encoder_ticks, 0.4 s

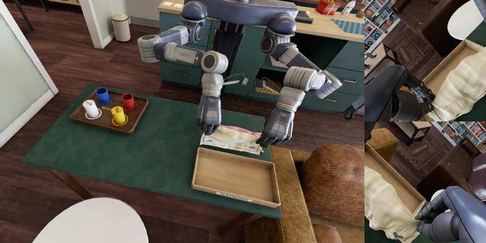R joints 22 93 -78 79 63 -77 49, 603 -48 177, 0 0 -100, 99 16 0, 0, tips 15 39 125, 25 50 126, 5 49 127, -11 43 56, -22 42 51. L joints 34 84 -67 83 61 -80 31, 607 145 177, 0 0 -100, -98 21 0, 0, tips 15 -39 125, 25 -50 126, 9 -51 126, -10 -43 56, -22 -42 51. Torso joints 452. Base. Camera 997 -114 670, -64 -6 -77, -18 98 8
2296,3101,1163,2952,2761,1167,2601,0,15,39,125,25,50,126,5,49,127,-11,43,56,-22,42,51,2441,3000,1285,2991,2738,1136,2402,0,15,-39,125,25,-50,126,9,-51,126,-10,-43,56,-22,-42,51,452,0,0,2048

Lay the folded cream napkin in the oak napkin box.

2204,3070,1109,2857,2721,1233,2618,0,17,60,117,21,41,122,5,38,121,-11,43,56,-22,41,51,2488,2949,1261,2954,2719,1207,2331,0,16,-59,117,21,-41,122,6,-40,121,-11,-43,56,-22,-42,50,451,0,0,2048
